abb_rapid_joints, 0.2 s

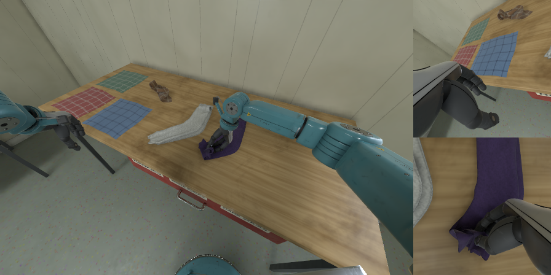R joints 76 23 -76 76 -102 81 -51, 542 -50 830, -15 75 -64, 13 -63 -77, 0, tips 13 44 122, 23 56 125, 4 58 125. L joints 97 75 -89 116 56 -71 65, 515 380 952, 0 0 -100, -95 -30 1, 50, tips 15 -14 124, 21 -79 125, 4 -79 125. Torso joints 261. Base. Head -5 48. Camera 165 -7 1314, 67 -6 -74, -9 -100 0
T_ROB_R: MoveAbsJ [76.0,22.9,-75.7,76.2,-102.0,81.0,-51.5], vmax, fine, tool0;
T_ROB_R: g_MoveTo 0.0;
T_ROB_R: Set_thumb [13.2,44.2,122.0];
T_ROB_R: Set_index [23.2,56.5,124.8];
T_ROB_R: Set_middle [4.2,58.2,124.9];
T_ROB_L: MoveAbsJ [96.7,75.3,-89.0,116.3,56.0,-70.7,64.6], vmax, fine, tool0;
T_ROB_L: g_MoveTo 49.9;
T_ROB_L: Set_thumb [14.8,-14.3,124.4];
T_ROB_L: Set_index [21.1,-79.1,125.2];
T_ROB_L: Set_middle [3.9,-79.3,125.3];
Set_torso [261.2];
Set_base [0.0,0.0,0.0];
Set_head [-5.0,48.1];

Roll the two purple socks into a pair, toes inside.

T_ROB_R: MoveAbsJ [75.9,23.0,-75.7,76.4,-102.0,80.9,-51.4], vmax, fine, tool0;
T_ROB_R: Set_thumb [20.1,74.1,105.6];
T_ROB_R: Set_index [19.2,33.5,113.8];
T_ROB_R: Set_middle [5.1,45.1,118.7];
T_ROB_L: g_MoveTo 50.1;
T_ROB_L: Set_thumb [14.9,-14.0,124.4];
T_ROB_L: Set_index [21.0,-79.0,125.2];
T_ROB_L: Set_middle [4.0,-78.9,125.3];
Set_base [0.1,0.2,0.0];
